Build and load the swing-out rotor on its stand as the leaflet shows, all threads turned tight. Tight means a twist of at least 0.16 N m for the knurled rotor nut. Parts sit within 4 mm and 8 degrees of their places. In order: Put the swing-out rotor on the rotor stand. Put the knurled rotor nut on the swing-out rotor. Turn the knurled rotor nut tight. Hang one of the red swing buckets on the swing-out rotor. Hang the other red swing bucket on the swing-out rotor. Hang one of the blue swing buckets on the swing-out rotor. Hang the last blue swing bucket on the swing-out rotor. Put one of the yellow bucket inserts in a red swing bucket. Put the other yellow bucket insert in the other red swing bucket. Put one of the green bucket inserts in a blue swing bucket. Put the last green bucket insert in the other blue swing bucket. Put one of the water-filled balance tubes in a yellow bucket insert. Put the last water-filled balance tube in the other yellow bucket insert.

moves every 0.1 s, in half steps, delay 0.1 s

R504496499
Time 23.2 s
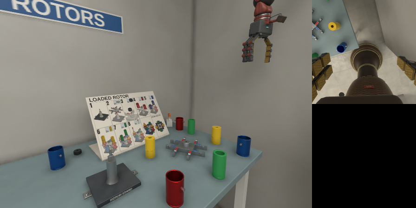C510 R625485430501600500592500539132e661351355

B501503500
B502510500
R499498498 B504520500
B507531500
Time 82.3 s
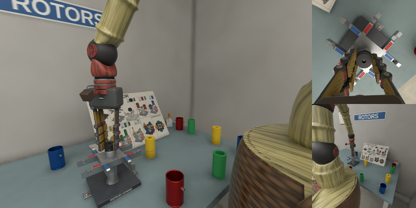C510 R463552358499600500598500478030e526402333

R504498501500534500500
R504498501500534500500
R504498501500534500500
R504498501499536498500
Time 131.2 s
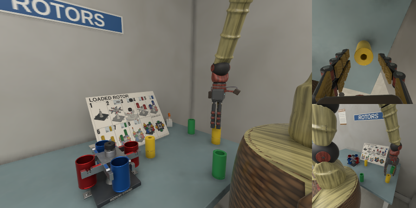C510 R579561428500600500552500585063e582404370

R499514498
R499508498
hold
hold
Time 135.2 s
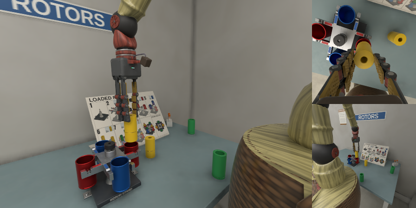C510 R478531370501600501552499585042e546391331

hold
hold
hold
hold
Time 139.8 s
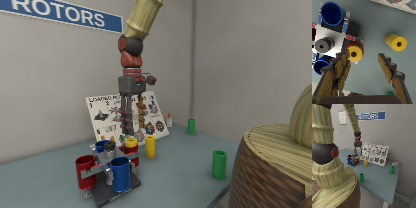C510 R482543378500600501552499585062e540396337

R549526594500500500500
R546538584
R534542558
R523536533
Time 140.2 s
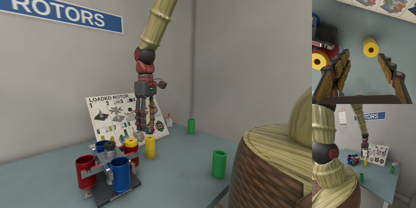C510 R491550397500600499552501585062e542400349

R510522512
hold
hold
hold
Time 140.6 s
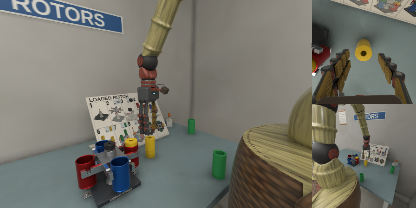C510 R493554400500600500552500585062e540403353

R504506499
R504516499
R501524498
R501528498
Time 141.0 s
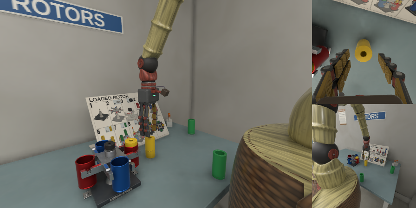C510 R493557400500600500552499585062e540404354

R504528499
R504524499501500502476
R504514499
R502506499
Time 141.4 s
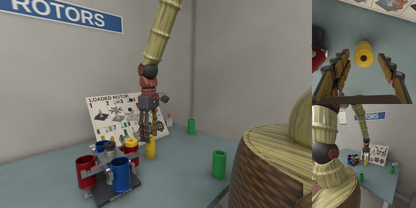C510 R493563399500600500552500585062e537408356

hold
R501498498
hold
hold
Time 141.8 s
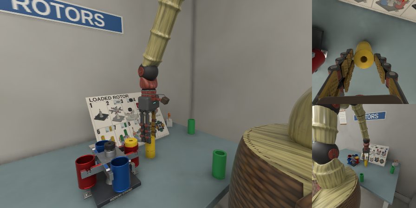C510 R493564399500600500552500585041e537408356

hold
R502474499
R496448499500498500500
R478420496500494500500
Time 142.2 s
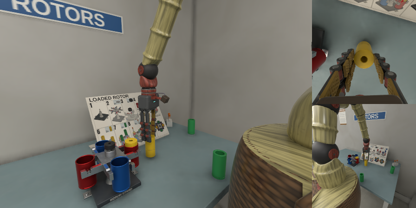C510 R493561400500600501552500585041e537408356

R461408489498492501500
R439408485500492500500
R424420477500492500500
R415432467500490500500
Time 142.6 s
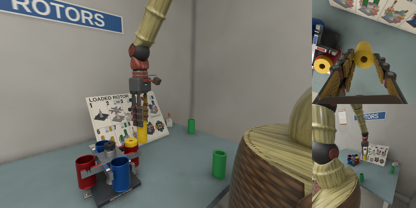C510 R483543397500600501547499588041e540400349

R414440457498490501500
R418450443499492502500
R423458433499492502500
R430466421501490502500
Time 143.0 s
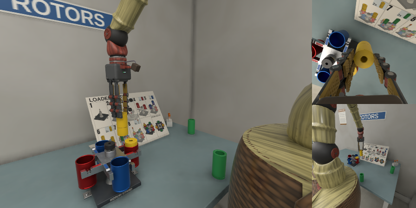C510 R464532387500600501541499591041e535398342

R438472412498490501500
R451482402498492501500
R462488396499492502500
R474496393499490502500
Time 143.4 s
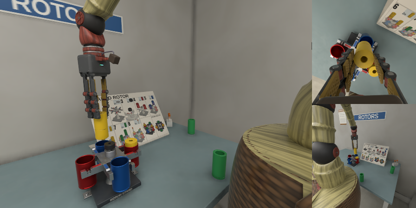C510 R451528368501600501535499594041e531397334

R486504398499490502500
R498514419498494501500
R505516446498494501500
R505510475
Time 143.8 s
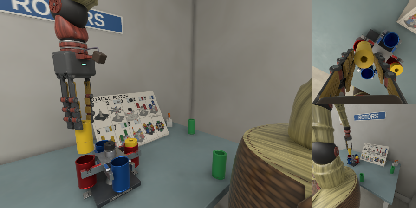C510 R448530348500600501530499596041e530396325

R504500493
hold
hold
R502500501499500498500
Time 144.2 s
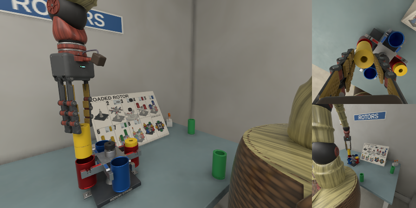C510 R448531347500600500528500596041e529397324

R501506504
R501514502
R502516499
R504518499
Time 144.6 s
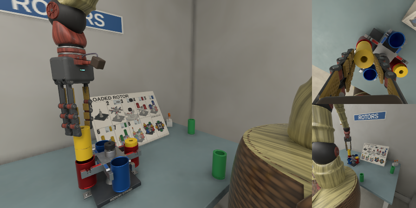C510 R448533347501600500528500596041e527398325

R504520499
R504530499
R502538499
R502546499
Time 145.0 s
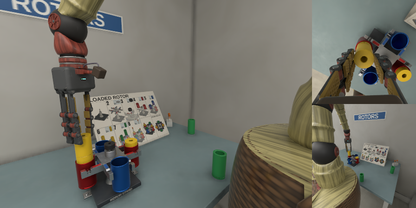C510 R448540347501600500528500596041e525400326

R502546499
R502538499
R504530499
R504520499
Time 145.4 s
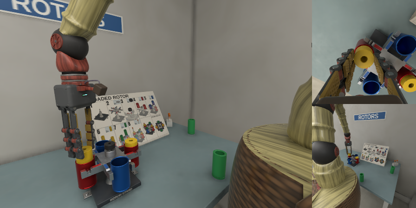C510 R448550347501600500528500596041e520405327

R504512499
R504506499
hold
R502498499
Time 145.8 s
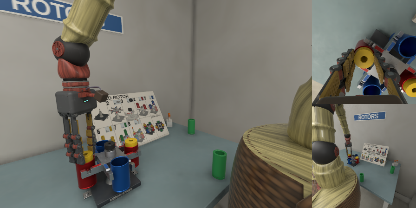C510 R448553347500600500528500596041e518407328

hold
hold
hold
R504496499500500500514
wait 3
